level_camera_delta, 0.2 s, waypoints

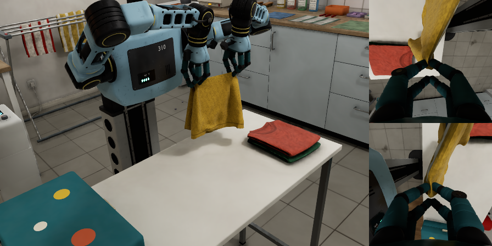R 6 417 1083, -11 99 12, 69 17 -71, 0, tips 18 -8 131, 19 8 132, -19 6 132, -19 -3 132. L 152 416 1168, -11 99 12, -69 -16 71, 0, tips 20 5 132, 19 -11 132, -19 -6 130, -19 3 131. Base. Camera 688, -3 47 88, 100 6 0

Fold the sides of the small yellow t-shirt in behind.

R506501501500500501500t501533477i500454457m500456459r500545456 L506502501500500501500t499465473i500547460m500540462r500459461 B519529548
